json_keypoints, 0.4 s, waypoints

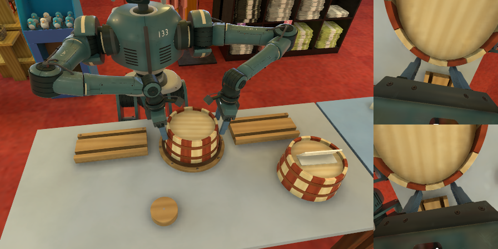R 330 29 110, 1 16 -99, 100 -1 1, 71. L 334 247 109, 1 -15 -99, -100 1 -1, 71. Base. Camera 1036 -8 830, -70 12 -70, 16 99 1
{"right": {"points": [328.3, 9.9, 228.5, 284.4, 30.1, 109.6, 374.9, 28.8, 110.5]}, "left": {"points": [333.3, 265.5, 227.9, 289.1, 247.6, 108.8, 379.8, 246.6, 109.8]}, "base": [0.0, 0.0, 0.000]}

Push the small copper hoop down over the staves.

{"right": {"points": [327.9, -18.6, 247.7, 263.1, 4.7, 129.9, 393.0, 2.0, 129.5]}, "left": {"points": [332.4, 294.0, 247.1, 268.3, 274.1, 128.2, 398.3, 272.8, 129.5]}, "base": [0.0, 0.1, 0.000]}
